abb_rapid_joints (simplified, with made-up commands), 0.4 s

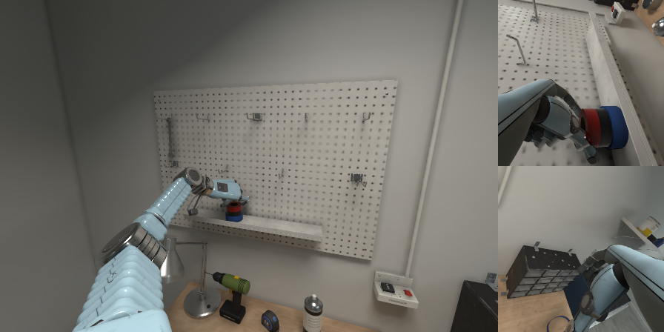R joints 97 32 -60 82 -126 89 -114, 614 46 1489, 0 0 -100, 100 0 0, 108, tips 16 23 126, 25 155 127, 7 155 127, -11 156 122, -28 156 103. L joints -8 78 41 50 97 -56 -95, 358 811 1374, 18 68 -71, -96 27 0, 36, tips 17 -47 128, 16 -130 128, 7 -70 69, -9 -64 58, -22 -63 51. Torso joints 697. Camera 54 84 1708, 45 87 -22, 89 -46 0
T_ROB_R: MoveAbsJ [97.1,32.3,-59.6,82.5,-126.0,88.7,-113.7], v10, fine, tool0;
T_ROB_R: g_MoveTo 108.0;
T_ROB_R: Set_thumb [16.1,22.8,126.3];
T_ROB_R: Set_index [24.9,155.3,127.3];
T_ROB_R: Set_middle [6.5,155.1,127.3];
T_ROB_R: Set_ring [-11.4,155.8,122.5];
T_ROB_R: Set_little [-28.0,155.9,103.0];
T_ROB_L: MoveAbsJ [-8.4,78.1,40.8,49.9,96.6,-55.9,-95.1], v10, fine, tool0;
T_ROB_L: g_MoveTo 36.3;
T_ROB_L: Set_thumb [16.7,-47.4,127.9];
T_ROB_L: Set_index [16.0,-130.1,127.6];
T_ROB_L: Set_middle [6.9,-70.2,69.2];
T_ROB_L: Set_ring [-9.4,-64.3,58.0];
T_ROB_L: Set_little [-22.1,-62.7,50.8];
Set_torso [696.6];

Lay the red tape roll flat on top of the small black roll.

T_ROB_R: MoveAbsJ [97.1,32.4,-59.6,82.6,-126.0,88.7,-113.6], v10, fine, tool0;
T_ROB_L: MoveAbsJ [-9.6,78.0,41.6,51.3,96.5,-55.8,-94.1], v20, fine, tool0;
T_ROB_L: g_MoveTo 48.8;
T_ROB_L: Set_thumb [15.7,-39.1,127.8];
T_ROB_L: Set_index [16.0,-138.6,127.7];
T_ROB_L: Set_middle [6.8,-69.2,80.2];
T_ROB_L: Set_ring [-9.3,-63.3,68.1];
T_ROB_L: Set_little [-20.2,-60.5,57.8];
